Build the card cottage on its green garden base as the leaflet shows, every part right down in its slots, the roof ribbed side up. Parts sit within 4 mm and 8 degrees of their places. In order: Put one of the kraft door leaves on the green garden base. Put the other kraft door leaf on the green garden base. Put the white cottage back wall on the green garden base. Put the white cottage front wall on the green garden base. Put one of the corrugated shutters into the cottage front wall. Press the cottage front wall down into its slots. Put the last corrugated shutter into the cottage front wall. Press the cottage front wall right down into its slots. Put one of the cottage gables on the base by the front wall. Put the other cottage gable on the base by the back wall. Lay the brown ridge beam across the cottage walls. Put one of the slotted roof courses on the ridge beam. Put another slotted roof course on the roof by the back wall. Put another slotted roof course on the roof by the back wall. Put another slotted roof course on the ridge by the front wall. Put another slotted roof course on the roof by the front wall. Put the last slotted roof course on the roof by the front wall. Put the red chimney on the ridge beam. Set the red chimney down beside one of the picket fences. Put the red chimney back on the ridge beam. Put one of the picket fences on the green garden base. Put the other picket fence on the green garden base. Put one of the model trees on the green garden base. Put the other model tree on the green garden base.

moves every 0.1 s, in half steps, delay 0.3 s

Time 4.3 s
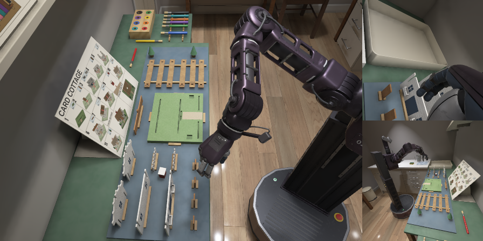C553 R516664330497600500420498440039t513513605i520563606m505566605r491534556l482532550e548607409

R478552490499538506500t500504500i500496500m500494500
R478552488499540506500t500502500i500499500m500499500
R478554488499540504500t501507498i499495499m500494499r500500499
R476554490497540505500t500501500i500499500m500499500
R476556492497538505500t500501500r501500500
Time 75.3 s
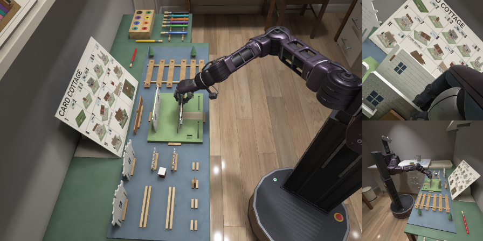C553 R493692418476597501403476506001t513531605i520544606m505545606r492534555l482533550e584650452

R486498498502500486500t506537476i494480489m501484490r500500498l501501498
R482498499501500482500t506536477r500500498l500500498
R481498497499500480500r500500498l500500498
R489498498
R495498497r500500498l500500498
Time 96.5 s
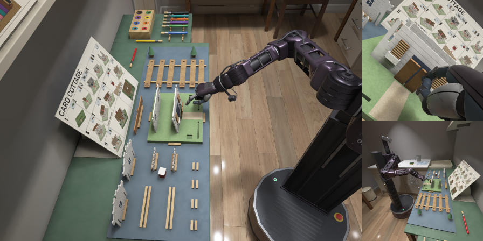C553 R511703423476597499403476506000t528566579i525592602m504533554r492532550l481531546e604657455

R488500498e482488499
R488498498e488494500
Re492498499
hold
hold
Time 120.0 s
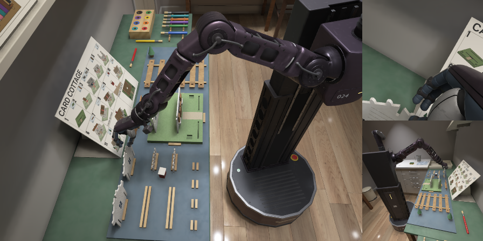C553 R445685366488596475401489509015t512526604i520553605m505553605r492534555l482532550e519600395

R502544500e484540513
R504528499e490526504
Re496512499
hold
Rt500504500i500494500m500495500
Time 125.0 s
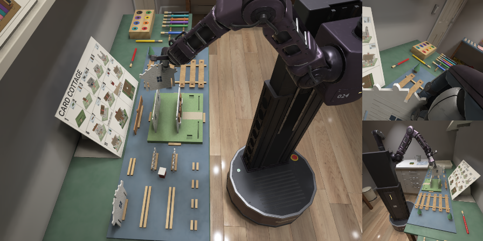C553 R480657430471595508494489599000t512533604i520543605m505544605r492535547l482535543e541573382

R516538522502516500500
R508532511502508500500
R504518501
R504506499
hold
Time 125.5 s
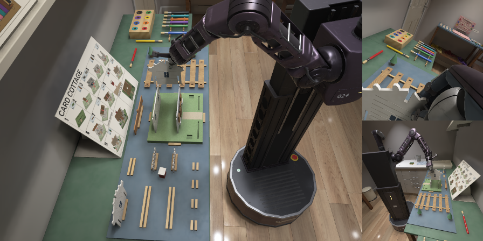C553 R485664439473595514513489599000t512533604i520543605m505544605r492535547l482535543e535579381

hold
hold
R504502497
R503506495
R506506497
R504504497
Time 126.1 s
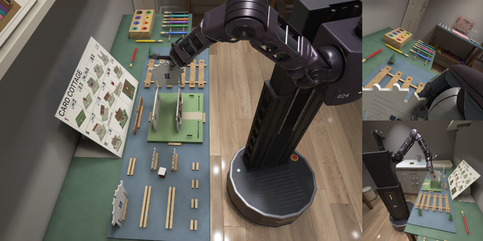C553 R485665439473595514513489599000t512533604i520543605m505544605r492535547l482535543e534580380

R504510499
R502522500
R502540500
R502552498
R504556497
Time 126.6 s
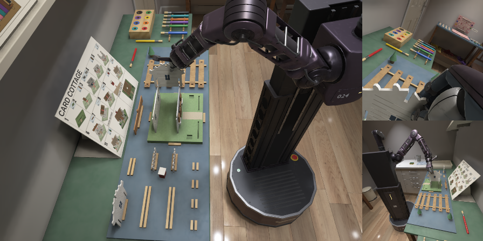C553 R485668439473595514513489599000t512533604i520543605m505544605r492535547l482535543e532582379

R504552497
R504554499
R504558499
R502552500
R502540498e483548481
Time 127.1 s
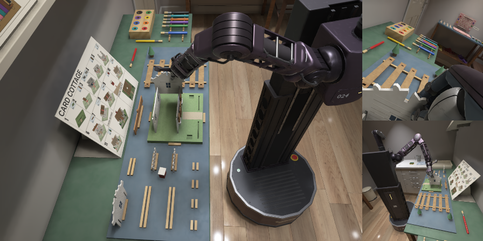C553 R485680438473595514513489598000t512533604i520543605m505544605r492535547l482535543e525594374

R504520497
R504508499
R504500499
hold
hold
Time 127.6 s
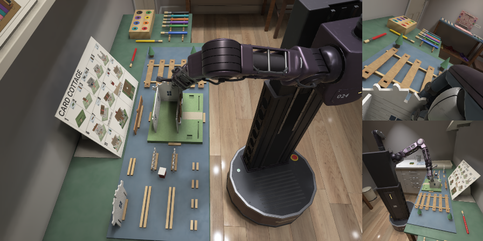C553 R485690438473595514513489598000t512533604i520543605m505544605r492535547l482535543e522603371

Rt503519492i497489495m499491495
Rt501500500i500499500m500499500
Rt500498500i500502500m500502500
Rt500497500i499505500m501504500
Rt500494500i500510500m500507500r500500501l500500501
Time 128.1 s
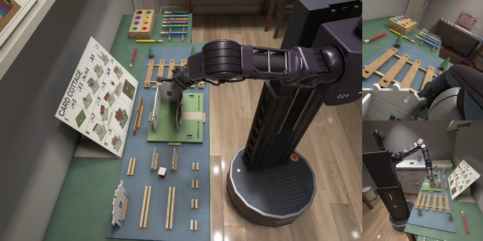C553 R485690439473595514513489599000t513532604i521543605m504544605r492535547l482535543e522603371

Rt500494500i499509499m500507500l501498502
Rt500497500i499505500m500504500r500499505l500498504
Ri499501500r500499504l500499503
Rt500501500
Rr500500502l500500501
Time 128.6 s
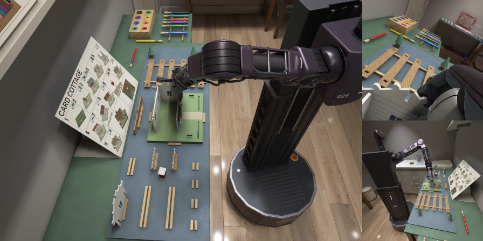C553 R485690439473595514513489599014t513525604i520553605m505552605r492535549l482533544e522603371

Rl500500501
Rr500500502l500500501
R502492498r500500502l501500501
R502480498l501500501
R502460498r500500501l500500501
R502438498l500500502
R497434484500492500500
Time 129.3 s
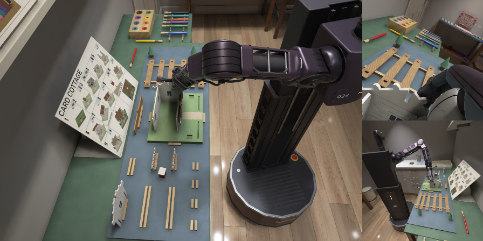C553 R485689438473595514513489599014t513526604i520553605m505552605r492534554l482533548e522602371

R489446457500482500500
R478468429500470500500
R468486408500464500500
R465500402500460500500
R465504400500460500500
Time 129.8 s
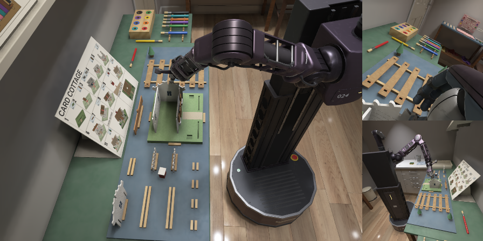C553 R484678435472595513508489599014t513526604i520553605m505552605r492534555l482533550e528591372

R465504402500458500500
R465502402500458500500
R465502400500458500500
R465502402500460498500
R465502402500460498500
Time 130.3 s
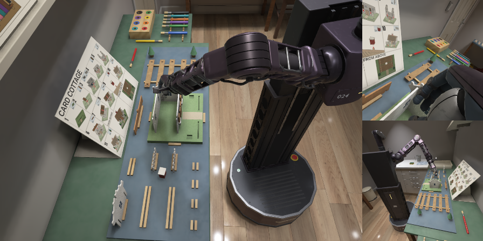C553 R474677410470595503472488595014t513526604i520553605m505552605r492534555l482533550e535593356

R463504403500458500500
R463504403498458500500
R465502402500458500500
R465502402500460500500
R463502403500460500500
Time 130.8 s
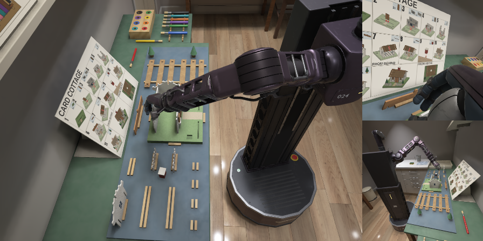C553 R465678386471596493442488580014t513526604i520553605m505552605r492534555l482533550e539596348

R463502403498460500500
R463502401498458500500
R463502403500458500500
R464502405500460500500
R464502405500460500500
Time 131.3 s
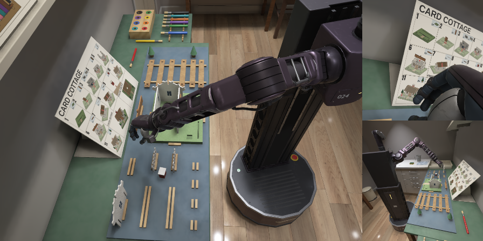C553 R456679361476596484418489556014t513526604i520553605m505552605r492534555l482533550e538598347

R464502405500458498500
R464506407500460498500
R468514416498464500500
R475522437498474500500
R488528464498484500500
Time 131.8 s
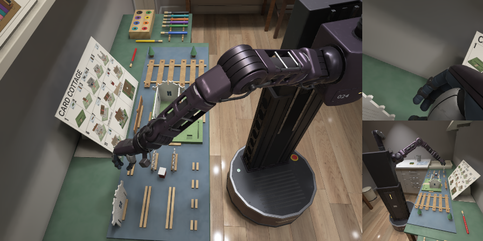C553 R448680337484596478404490525014t513526604i520553605m505552605r492534555l482533550e526601364

R497524484
hold
hold
hold
hold
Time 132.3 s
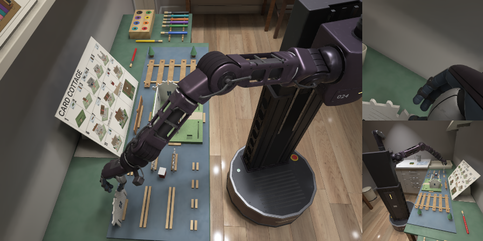C553 R443685326488596475401490509014t513526604i520553605m505552605r492534555l482533550e520610368

hold
hold
R504500501
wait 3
R504516501
R502534502500498500500
R502548502
R502544502
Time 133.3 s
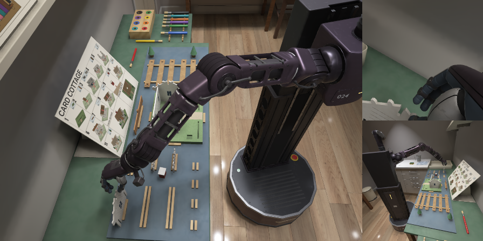C553 R443686326488596475401490509014t513526604i520553605m505552605r492534555l482533550e520611367

R503528504
hold
hold
Rt500504500i500495500m500496500
hold
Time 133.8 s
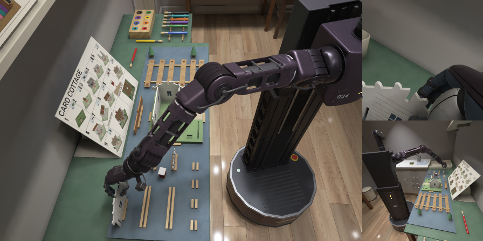C553 R443694326488596475401490508014t513526604i520553605m505552605r492534555l482533550e519617366

Rt500504500i500495500m500496500
Rt500504500i500495500m500496500
Ri500495500m500496500
Rt500504500i500495499m500495500
Rt499500500i500498499m500497500
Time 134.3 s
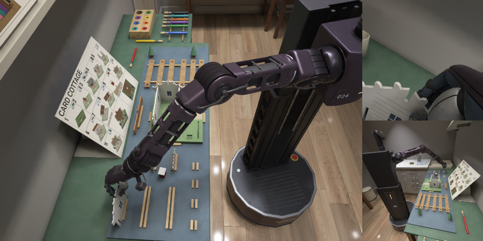C553 R443694326488596475401490508004t513531604i520547606m505547605r492534555l482533550e519617367

Rt501515494i498492497m500495497r500500499l500500499
Rt504529484i496486493m499489492r500500497l500500498
Rt506537476i495481490m499484488l501500498
Rt506535478r500500498l501500498
R504490499i494480489m498483489r500500498l501500498
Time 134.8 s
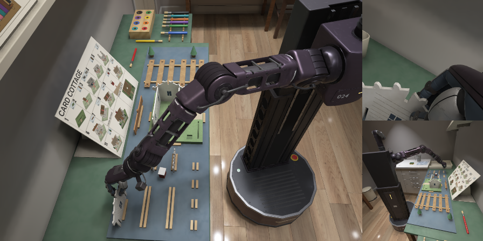C553 R443694326488596475401490508000t513533604i521544605m506545605r492534554l482533549e519617367

R504480499r500500498l500500498
R504474501i495480489r500500498l500500498
R506476501
R504484501r500500498l500501498
hold
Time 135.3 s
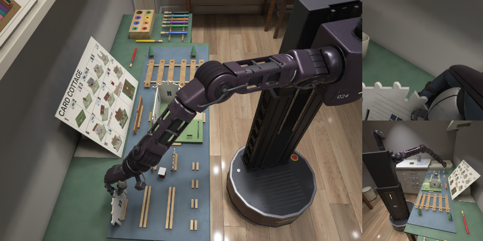C553 R443692326488596475401490508000t513534603i519544605m505544604r492534551l482533546e519616367

hold
Rr499501499l500501499
hold
R507492503500502500500
R507480507500504500500
R515468518500512500500r500501499
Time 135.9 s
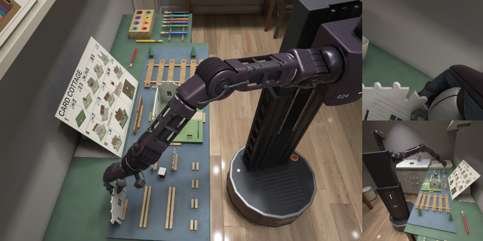C553 R443690326488596475401490508000t513534604i520544605m505544604r492534548l482534544e519614367

R527460538500524502500e533444468
R538460556502534502500e547436454
R543466564502540502500e551444451
R544474566500542502500e543456464
R542478566500542502500e536464474
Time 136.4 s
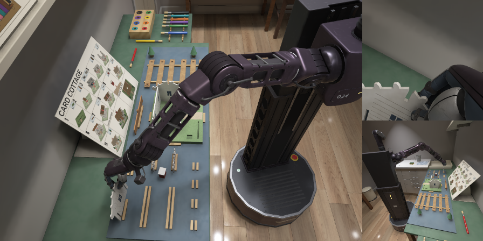C553 R445684331485596476402490519000t513534604i520544605m506544604r491535547l482535543e525603362

R540478568500544502500e532468484
R542478568500544500500e527468493
R542478568500542500500e520470501
R542478566500542500500
R540478566502542502500
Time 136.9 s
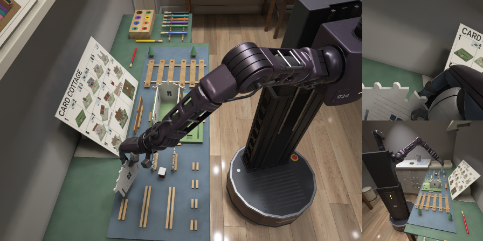C553 R454678347476596482415488551000t513534604i520544605m506544604r491535547l482535543e535594355

R542478566502542502500
R542478566502542502500
R541478564500544500500
R539478564500544500500
R539478564500542500500
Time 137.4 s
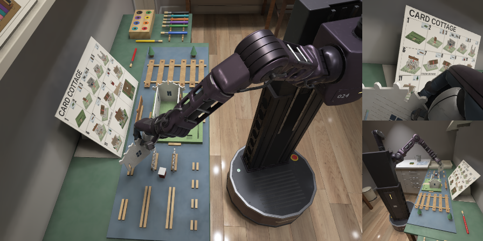C553 R462673361471595491435487575000t513534604i520544605m506544604r491535547l482535543e540588355

R540478566500542502500
R540476566500542502500
R539476564500542502500
R539478564500542500500
R537482563500542500500
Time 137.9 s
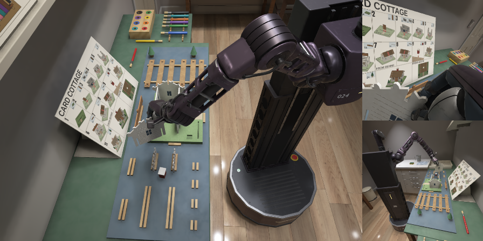C553 R472667379468595502469487594000t513534604i520544605m506544604r491535547l482535543e543581360

R537488563500542500500
R531500552502534500500
R522514535502522500500
R513518516500512500500
hold
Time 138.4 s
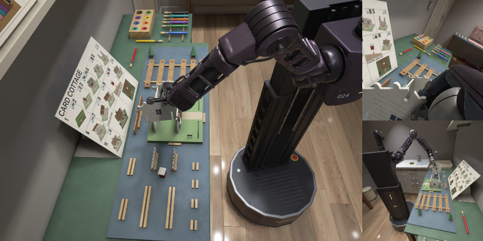C553 R481663395470595513503488599000t513534604i520544605m506544604r491535547l482535543e543578365

R504502501
hold
hold
hold
hold
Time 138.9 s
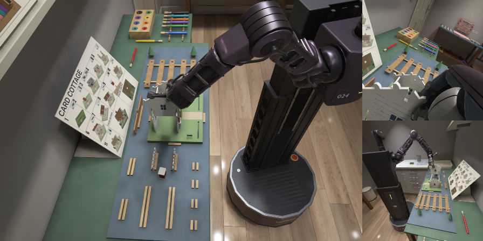C553 R483665398471595515511487599000t513534604i520544605m506544604r491535547l482535543e541579365

R500498498
hold
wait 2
R502504500500498502500
R502508500
R502516500
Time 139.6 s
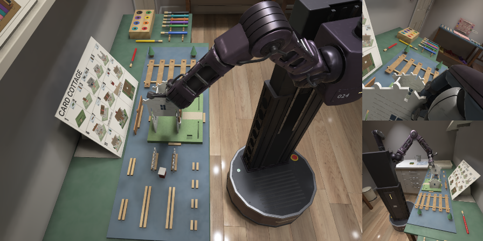C553 R483665398471595515511487599000t513534604i520544605m506544604r491535547l482535543e541579365

R502524500
R502540500
R502552500
R504556499
R504554499
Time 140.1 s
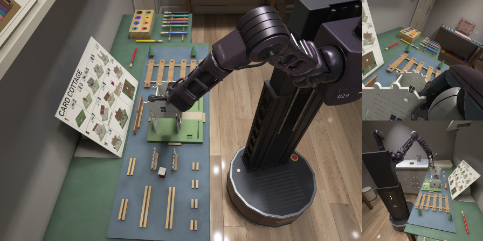C553 R483669398471594515510487599000t513534604i520544605m506544604r491535547l482535543e540581364

R504556499
R502558500
R502552500e479546483
R502540500
R502522500
